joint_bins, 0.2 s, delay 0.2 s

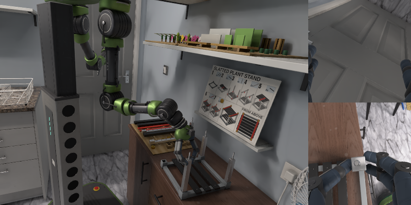R joints 79 -7 112 20 -60 109, 162 -678 992, -22 -48 -85, -92 39 2, 15, tips 0 -17 145, 12 15 146, -12 15 146. L joints 41 37 76 -30 -114 -46, 531 685 1111, 33 34 -88, -94 6 -33, 126, tips 0 75 145, 12 -74 147, -12 -74 147. Torso joints 771. Base. Camera -440 -1066 1471, 66 68 -32, 73 -67 8

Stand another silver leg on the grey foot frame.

128 128 128 128 128 128 0 128 128 128 128 128 128 128 128 128 128 128 128 128 128 128 255 128 128 128 128 128 128 128 128 128 128 128 128 128
